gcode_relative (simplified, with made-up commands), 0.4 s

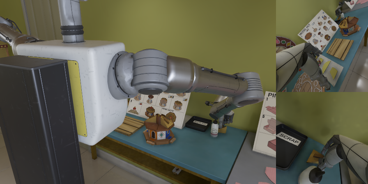R 781 -359 39, 2 7 -100, 97 -23 0, 7, tips 17 34 122, 18 67 124, 7 47 80, -11 44 72. L 498 403 222, 0 0 -100, -82 57 0, 104, tips 9 10 133, 25 -112 135, 6 -113 135, -11 -113 131. Base. Camera -395 -486 650, 81 48 -33, 50 -86 -3

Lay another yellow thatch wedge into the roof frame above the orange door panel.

T1 G91 G1 X-0.2 Y1.2 Z-2.6 A0.0 B0.0 C0.0 S6.8
